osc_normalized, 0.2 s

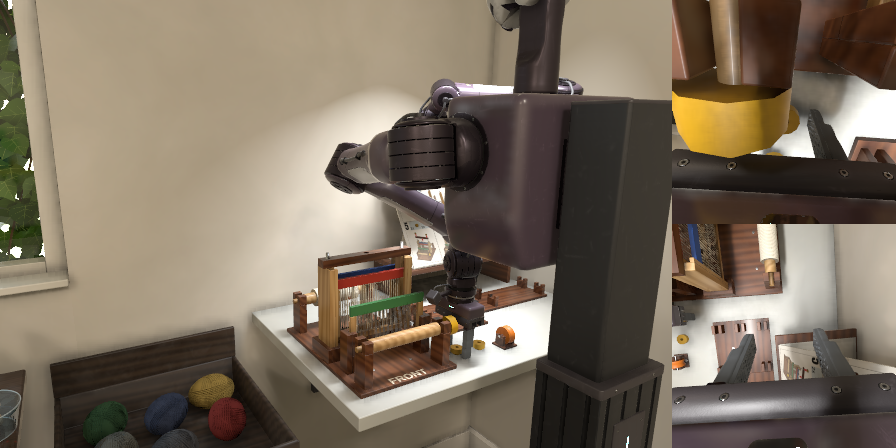R 536 -99 337, 8 34 -94, 100 0 9, 60. L 254 -49 15, 1 0 -100, 100 1 1, 50. Base. Camera -530 713 537, 85 -48 -21, -49 -87 0

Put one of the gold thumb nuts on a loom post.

[0.000, 0.000, 0.000, 0.000, 0.000, 0.000, -0.09, 0.005, 0.000, 0.000, -0.011, 0.005, -0.001, 0.81, 0.000, 0.000, 0.000]
